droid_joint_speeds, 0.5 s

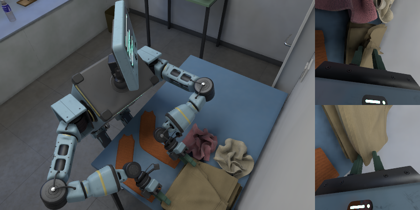R joints 122 52 -102 124 -156 62 -6, 596 -184 862, 83 15 -54, 53 10 84, 28. L joints 129 12 -108 113 35 -96 26, 565 29 864, 84 14 -52, 52 9 85, 28. Torso joints 310. Base. Camera 836 -442 1962, -46 44 -77, 72 70 -3

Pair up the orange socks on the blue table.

[0.00, 0.08, 0.01, 0.15, 0.02, 0.08, 0.00, 0.75, -0.01, -0.02, 0.04, 0.10, 0.05, -0.11, 0.04, 0.74, 0.000, 0.000, 0.000, 0.000]
